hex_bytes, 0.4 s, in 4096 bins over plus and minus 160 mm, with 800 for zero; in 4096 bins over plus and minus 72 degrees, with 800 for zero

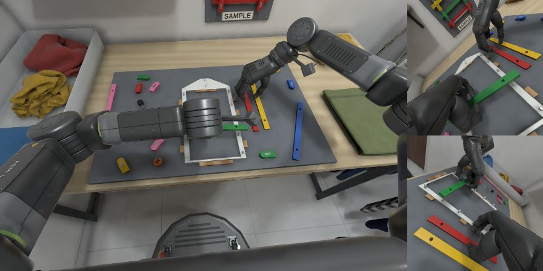R 162 464 441, 0 100 0, -99 0 -12, 27, tips 15 26 124, 24 68 125, 6 68 125, -10 40 66, -22 39 60. L 16 465 305, 0 100 0, 0 0 -100, 6, tips 17 -32 106, 18 -61 108, 6 -45 63, -10 -42 56, -22 -42 51. Base. Head -5 54. Camera 522, 1 86 52, 100 -1 0

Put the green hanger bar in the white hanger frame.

7FF8067FF800800800B818008008008008008008008008008008008008008008008998578A08028057A8FFF800800800800800800800800800800800800800800800800800800800800
